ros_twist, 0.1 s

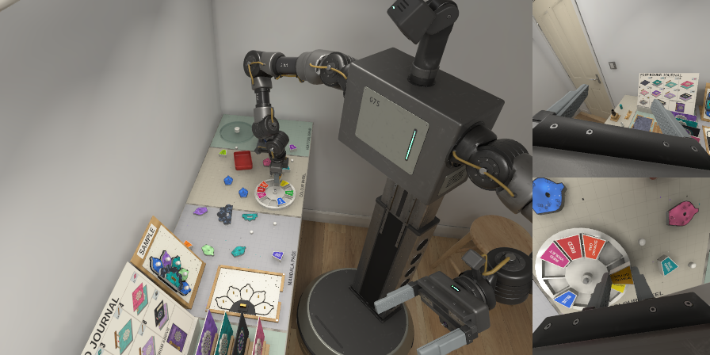R 149 -465 54, -10 -10 -99, -69 -71 14, 36. L 534 393 588, 96 -22 -15, -27 -86 -44, 110. Base. Camera 881 507 1199, -41 -60 -69, -82 57 0

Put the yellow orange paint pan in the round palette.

right_twist: {linear: {x: 0.007, y: 0.003, z: -0.021}, angular: {x: -0.02, y: -0.03, z: 0.00}}
right_gripper: {position: 0.026}
left_twist: {linear: {x: 0.000, y: 0.000, z: 0.000}, angular: {x: 0.00, y: 0.00, z: 0.00}}
left_gripper: {position: 0.110}
cmd_vel: {linear: {x: 0.000, y: 0.000}, angular: {z: 0.00}}
